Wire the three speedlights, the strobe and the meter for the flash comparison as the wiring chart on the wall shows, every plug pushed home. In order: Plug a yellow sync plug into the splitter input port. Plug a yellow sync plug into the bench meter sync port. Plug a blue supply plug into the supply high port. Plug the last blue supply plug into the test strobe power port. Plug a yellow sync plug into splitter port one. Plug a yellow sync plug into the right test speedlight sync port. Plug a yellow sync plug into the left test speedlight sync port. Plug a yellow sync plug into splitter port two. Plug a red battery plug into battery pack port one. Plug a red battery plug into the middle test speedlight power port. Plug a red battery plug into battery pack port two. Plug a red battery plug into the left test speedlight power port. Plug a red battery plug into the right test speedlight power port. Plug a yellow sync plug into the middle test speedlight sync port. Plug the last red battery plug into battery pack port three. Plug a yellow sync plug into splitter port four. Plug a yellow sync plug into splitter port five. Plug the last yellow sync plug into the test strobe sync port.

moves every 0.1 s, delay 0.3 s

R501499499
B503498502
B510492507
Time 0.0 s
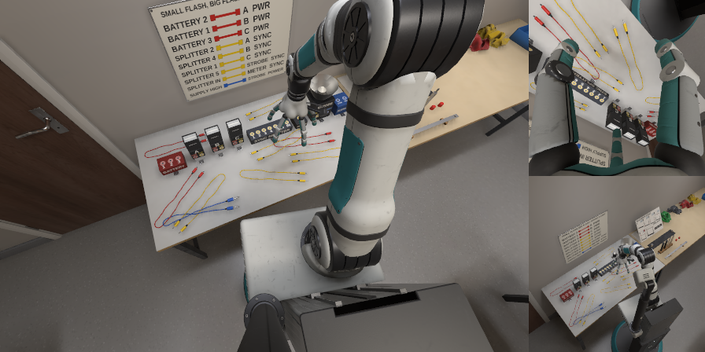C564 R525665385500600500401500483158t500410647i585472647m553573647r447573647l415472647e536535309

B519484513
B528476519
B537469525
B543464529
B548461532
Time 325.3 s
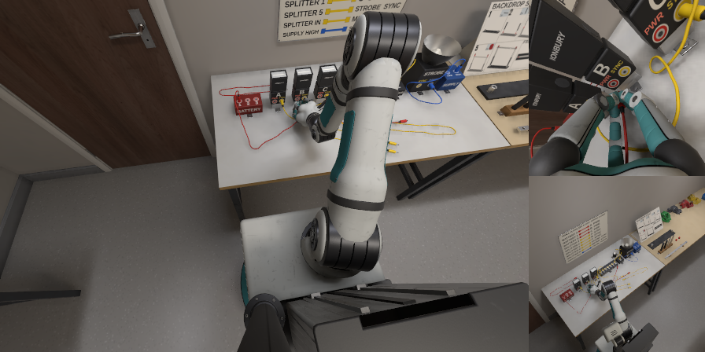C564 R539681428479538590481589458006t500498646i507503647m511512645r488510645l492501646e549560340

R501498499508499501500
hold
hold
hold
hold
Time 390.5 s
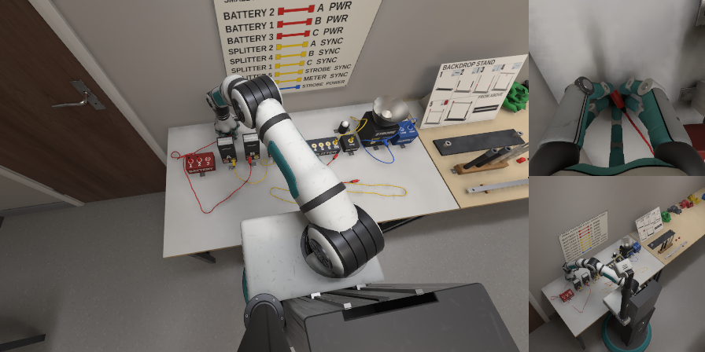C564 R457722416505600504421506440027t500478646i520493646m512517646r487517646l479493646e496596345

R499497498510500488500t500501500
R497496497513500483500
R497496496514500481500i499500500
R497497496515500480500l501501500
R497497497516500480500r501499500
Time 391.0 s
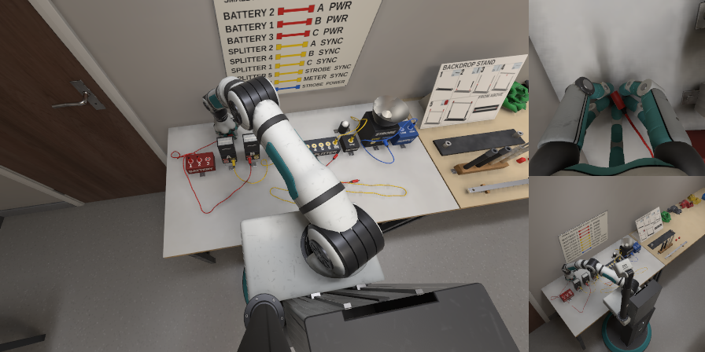C564 R457722416511599508421514440025t500479646i519494646m512516646r488516645l481494646e493596343

R497497497516500481500
R497498497514500483500t500501500m499499500
R498498497509500489500
Ri499501500l501500500
Rr501499500
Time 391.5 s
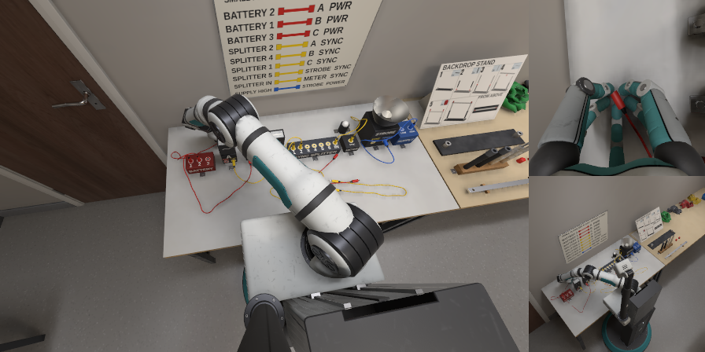C564 R457720415546582535435558451024t500479646i518494646m511516646r488516646l482494646e482603335

hold
Rt500504499i495501498m497496498r503496498l504501498
Rt500513493i483505490m489485489r511485490l517505490
Rt500516491i480506487m486482486r513482487l521506487
Rt500514492i483506489m489485489l517506489
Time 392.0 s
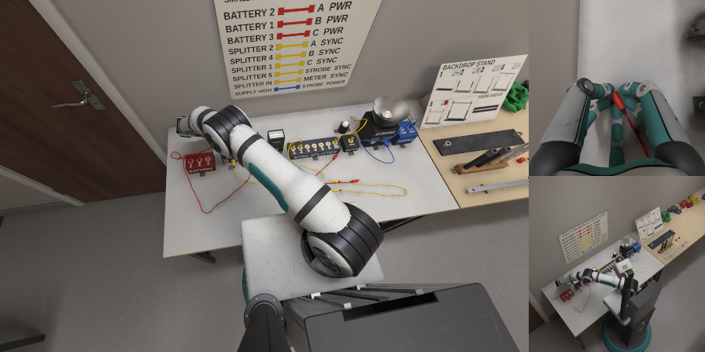C564 R456719415553574541441567456023t500480646i517495646m511515646r489515646l482495646e479608333

R501498499t500514492i482506488l517506489
R501492499i481506487m490486489r511486489l518506488
R501485500t500514491i480506486m489485488r511485488l520506487
R501481500t500515490i479506485m488484487r512484487l521506485
R502482499t500516490i478506484m488483486r512484486
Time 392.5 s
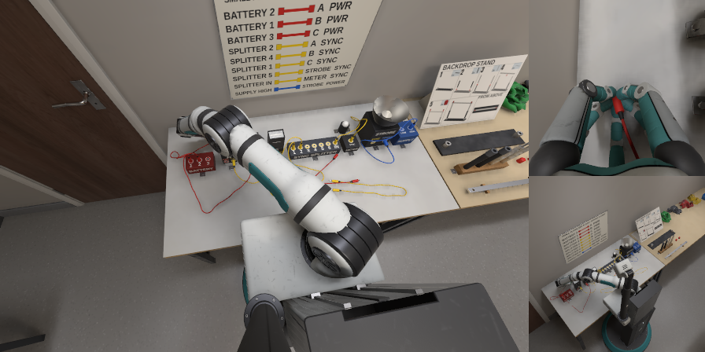C564 R456719415553574541441567456010t500485644i511496643m507509643r493509643l488496643e479608333

R502489499i477507483r513483486l522506483
R501495499
R501499499
hold
Rt500516489i477506482m487483486l523506483
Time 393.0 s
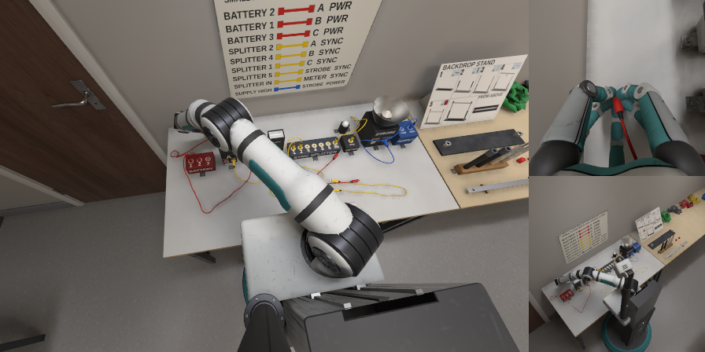C564 R456712415553574541441567456009t500486644i511496643m507509643r493509643l489496643e480602333

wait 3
R501505499
R501511499
R501513499i476506481m488484486r512484486l524506481
R501511500t500513492i481505487m491487490r509487490l518505487
R501507499t500504497i493502496m497496497r503495497l507502496
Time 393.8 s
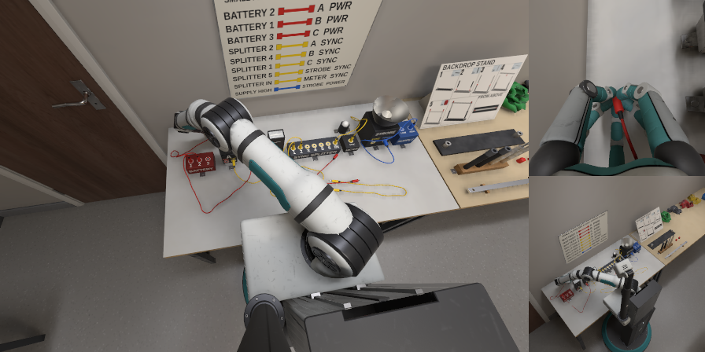C564 R456712415553574541441567456008t500486644i511496643m507509643r493509643l489496643e479602333

Rt500499500i501500500m500501500r500501500l500500501
R501499499l499500500
Rm500500499r500500499
Rt500499500i500500499m500500499r500500499l500500499
Rt500497500i502499500m501502500r499502500l498499500
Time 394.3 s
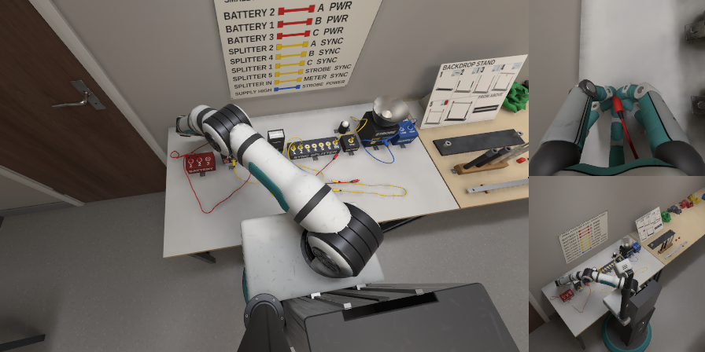C564 R456718415553574541441567456011t500485644i512496644m508510643r492510643l488496644e479607333

Rt500491501i509497501m506508501r495508501l492497501
Rt500489501i512496502m508511502r492511502l488496502
Rt500492501i510497502m506509502r494508502l490497502
Rt500497501i506498502m503505502r496505502l494498502
Rt500499501l497499501
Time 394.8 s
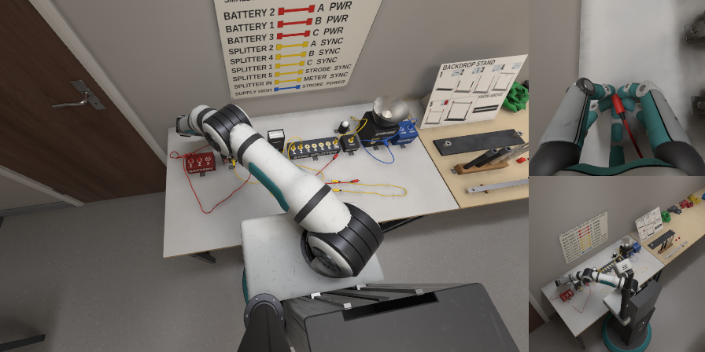C564 R456718415553574541441567456016t500482644i514495643m509512643r491512643l486495644e479607333

R501498499m501501501
R500493498
R498487497
R497483496i501500500
R497484496
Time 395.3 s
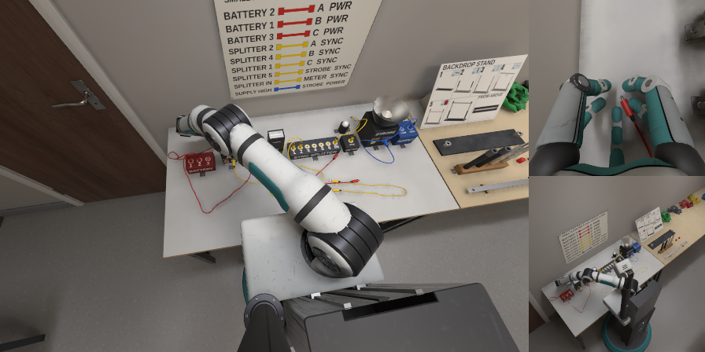C564 R456718415553574541441567456039t500472646i526492646m516522646r484522646l474492646e479607333

hold
R500496499
hold
hold
R502498500497500502500t500503500i497501500m498498500r501498500l502501500
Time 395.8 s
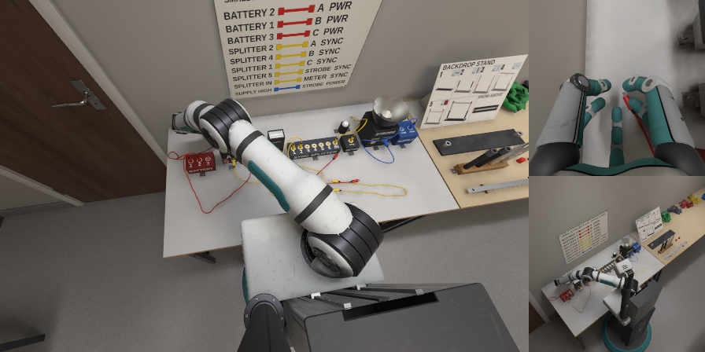C564 R454712414553574541441567456039t500472646i526492646m516522646r484522646l474491646e479602332

R502498500494500504500t500501500i499500500m499499500r500499500l501500500
R503497501489501510500t500504499i494502498m496495498r504495498l506502498
R504498502484501515500t500502500i498500500m499499500r501499500l501500500
R505498503482501519500t500501500i499500500m499499500
R506501503483501521500t500503498i496501498m497496498r502497498l504501498
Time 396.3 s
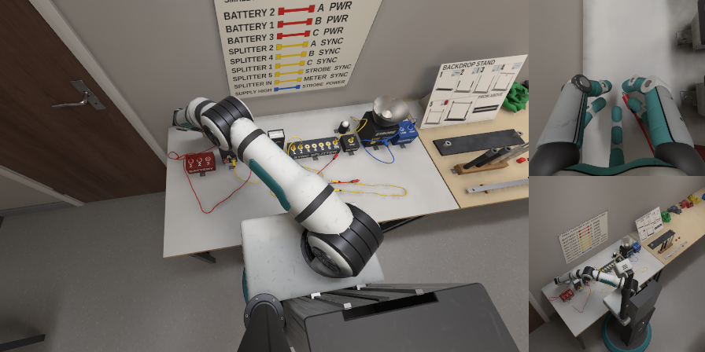C564 R455712414551577538439564453036t500474646i525492646m515521646r484521646l475492646e480601333

R505502503486500523500t500501501i499500501m500500501r500500501l501501501
R505503502488500522500t500501500i498501500m499499500r501498500l502501500
R504502501492500517500t500504499i495502498m497496498r503496498l505502498
R503501501496500511500t500499500i501500500m501501500r499501500l499500500
R502500500498501505500i502499501m501502501r499502501l498499501
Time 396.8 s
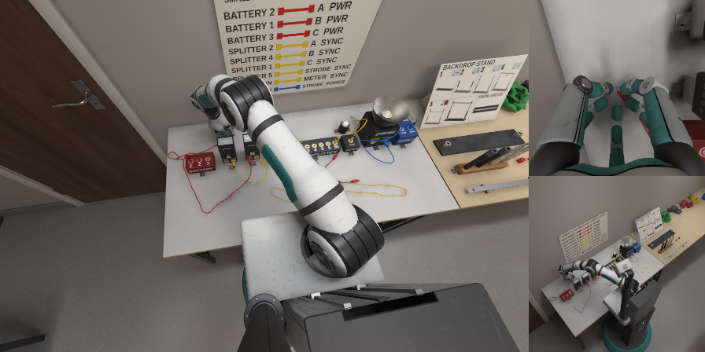C564 R455714414518598510423520440029t500477646i521493646m513518646r486519645l478493646e491592340

R501500499m502503502l497499502
hold
Ri501500501r500500501
hold
hold
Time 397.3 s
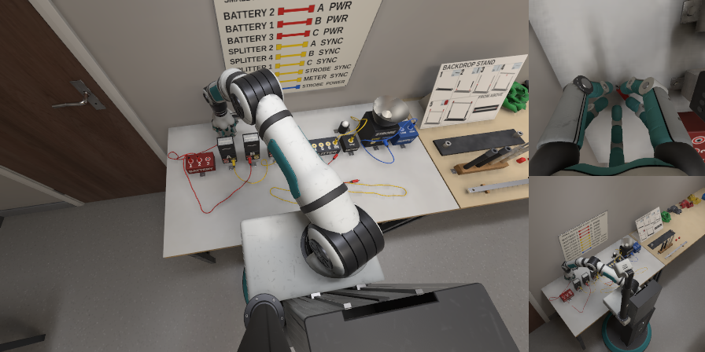C564 R456715415505600504420506440031t500476646i521493646m513519646r486519646l478493646e496590343

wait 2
R497501495
R494505492
R494508492500499500500
R497508494
R499508497
R501508499
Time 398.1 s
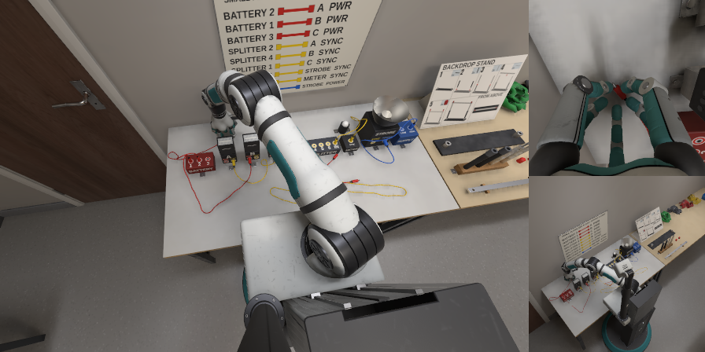C564 R454716413505600504421506440031t500476646i522493647m514519647r486519647l478493646e495591343

R501507500
R502505500t500501500i498501500m499499500r501498500l501500500
R503502501t500504500i496501500m498497500r502497500l504501500
R503500501
R503499501t500501500i497501499m498498499r502497499l502501499
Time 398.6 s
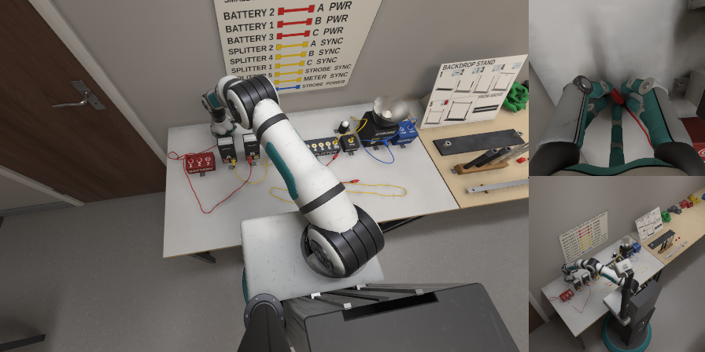C564 R453721412505600504421506439031t500476646i522493647m514519647r486519647l478493646e494594343

R503499501t500501500i497501499m498497499r502497499l502501499
R503499501i497501499l502501499
R503498501501500499500
R502498499505500494500
R499497497510500488500r501498499
